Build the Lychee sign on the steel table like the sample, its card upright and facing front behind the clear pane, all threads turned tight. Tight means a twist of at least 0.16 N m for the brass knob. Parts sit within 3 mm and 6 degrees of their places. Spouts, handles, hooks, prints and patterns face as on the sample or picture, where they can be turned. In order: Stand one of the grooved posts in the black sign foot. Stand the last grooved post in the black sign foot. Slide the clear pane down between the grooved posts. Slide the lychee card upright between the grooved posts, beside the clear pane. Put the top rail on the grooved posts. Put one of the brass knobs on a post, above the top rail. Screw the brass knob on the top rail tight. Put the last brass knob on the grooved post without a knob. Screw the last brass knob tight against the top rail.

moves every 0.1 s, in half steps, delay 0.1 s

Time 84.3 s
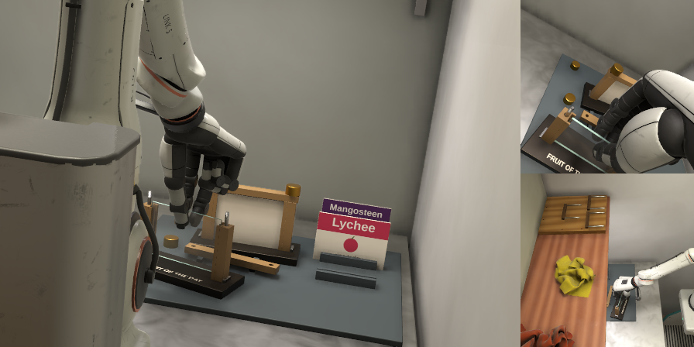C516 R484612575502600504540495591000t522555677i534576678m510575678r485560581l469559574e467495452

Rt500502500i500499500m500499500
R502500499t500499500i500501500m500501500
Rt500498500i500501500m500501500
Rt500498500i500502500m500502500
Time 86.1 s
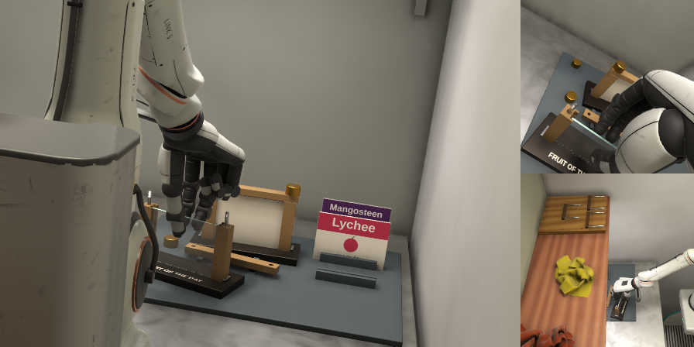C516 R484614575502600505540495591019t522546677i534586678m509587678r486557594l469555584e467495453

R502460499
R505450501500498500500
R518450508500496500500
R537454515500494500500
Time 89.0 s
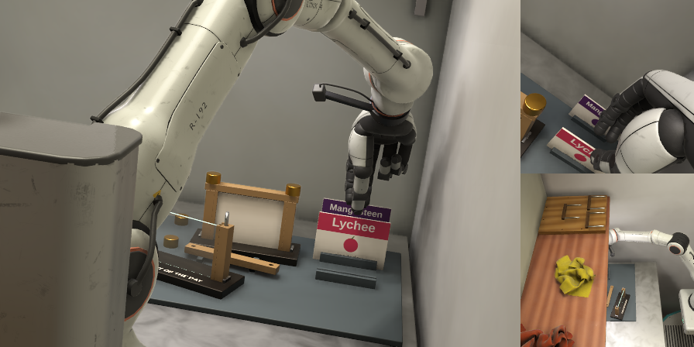C516 R556608609500600504511496599019t522546677i534586678m509587678r486557594l469555584e500515492

hold
hold
hold
R499504498
R499514498
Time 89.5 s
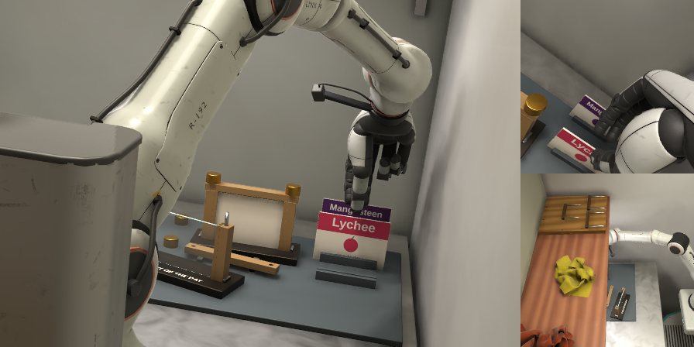C516 R556608609500600504511496599019t522546677i534586678m509587678r486557594l469555584e500515492

R499526498502500499500
R499530498t500503500i500496500m500496500
R499524498t500506500i500494500m500494500
R499514498i500494500m500494500
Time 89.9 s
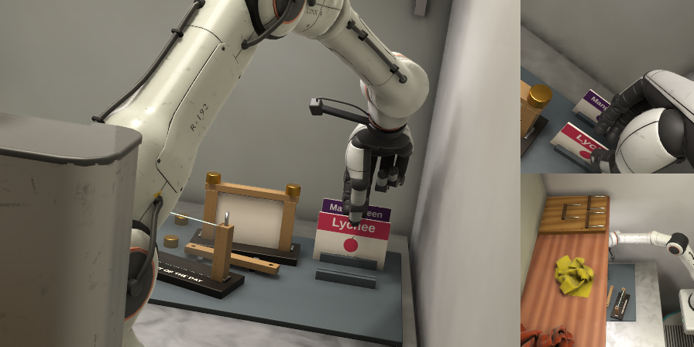C516 R556614609500600504511496599016t522547677i534585678m509585679r486557594l469555584e500516493

R499506498t500505500i500494500m500494500
Rt500505500i500494500m500494500
R499498498t500505500i500494500m500493500
Rt500505499i500495499m500495499
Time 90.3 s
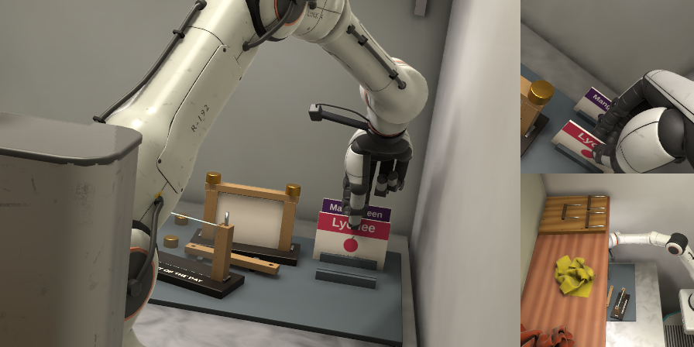C516 R556615609500600505511495599002t522554677i534577679m509577679r486557594l469555584e501516494

Rt500503499i499497499m499498499
Rt500507497i499497498m499498497r500501497l501500498
R499496498m499498498r500500496l501501496
R499488498t501508498i499496499m500496499r500500496
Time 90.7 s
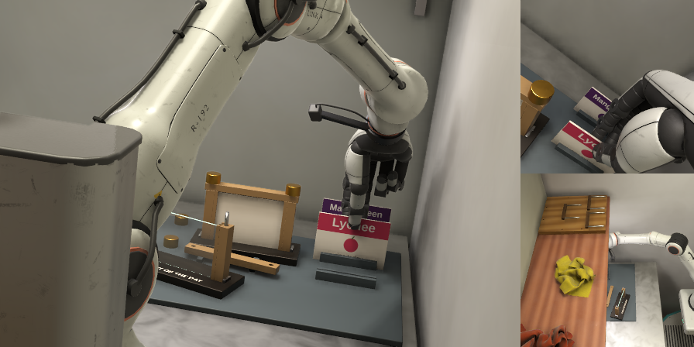C516 R556615609500600505511495599000t521555677i534576678m509575678r486557592l470556583e501516494

R499474498m500496499r500500496l501501496
R499456498i499495499r500500496l501501497
R498440497
R499424498r500501496l500501497
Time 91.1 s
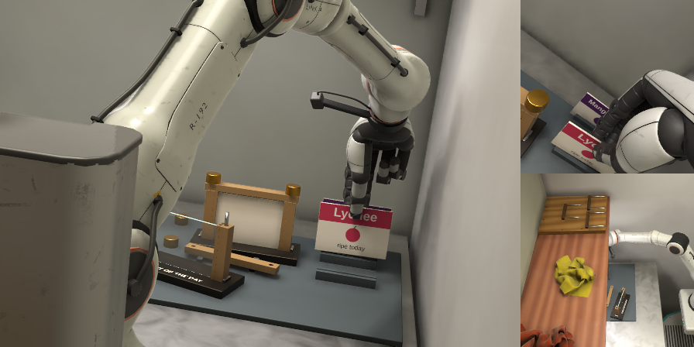C516 R556609609500600505511495599000t522555677i534575679m509575678r486557587l470557579e500515493

R499416498
R499412498r500501496l500501497
R498416497
R496426498r499502498l500501498
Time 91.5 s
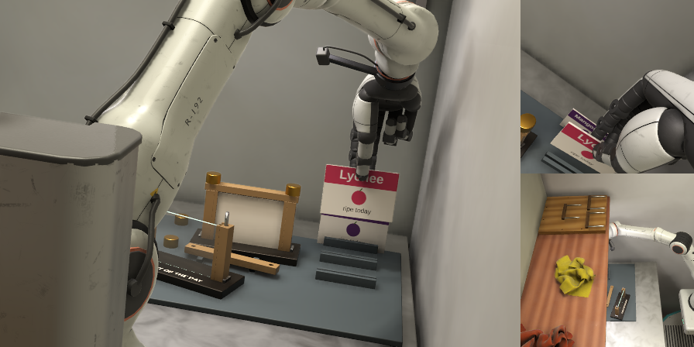C516 R556591609500600505511495599000t522555677i534575679m509575678r486558583l470558575e498512490

R491440496498502501500
R474450488498504501500
R456456477500506500500
R434466467501508502500
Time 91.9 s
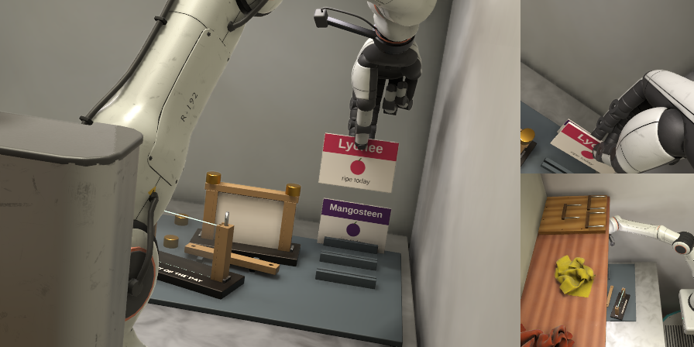C516 R552578607500600504513496599000t522555677i534575679m509575678r486559582l469559574e495510487

R418474460501510502500
R409482456498510501500
R405488454498510501500
R405494454499510503500
